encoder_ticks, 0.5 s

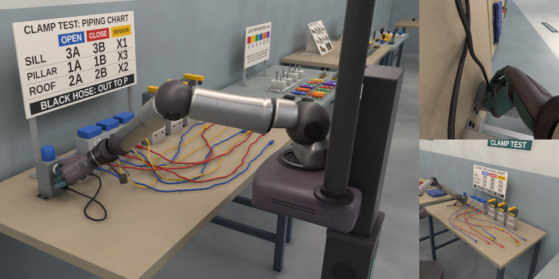R joints -33 79 -44 68 -44 -56 5, 762 229 32, 76 7 -65, -1 100 10, 3, tips 20 35 106, 19 59 108, 6 45 62, -10 42 56, -22 42 51. Torso joints 743. Base. Camera -226 1044 671, 45 -81 -37, -87 -49 2
1670,2951,1553,2818,1547,1409,2101,3,20,35,106,19,59,108,6,45,62,-10,42,56,-22,42,51,743,0,0,2048

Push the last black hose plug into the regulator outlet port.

1681,2955,1555,2812,1550,1404,2101,0,20,40,102,19,53,105,6,45,63,-10,42,56,-21,41,52,743,0,0,2048
